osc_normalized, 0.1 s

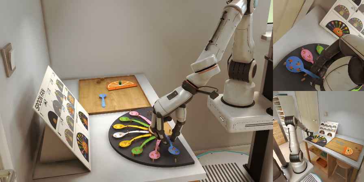R 520 387 57, 1 0 -100, 100 8 1, 7, tips 21 52 176, 34 80 178, 9 81 178, -14 60 80, -31 59 73. Base. Camera 732 1252 627, -10 -91 -39, -99 12 -2

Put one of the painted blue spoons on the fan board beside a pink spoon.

[-0.014, -0.016, -0.007, -0.001, 0.001, -0.027, 1.00, 0.000, 0.000, 0.000, 0.000, 0.000, 0.000, 0.000, 0.000, 0.000, 0.000, 0.000, 0.000, 0.000, 0.000, 0.000, 0.000, 0.000, 0.000]
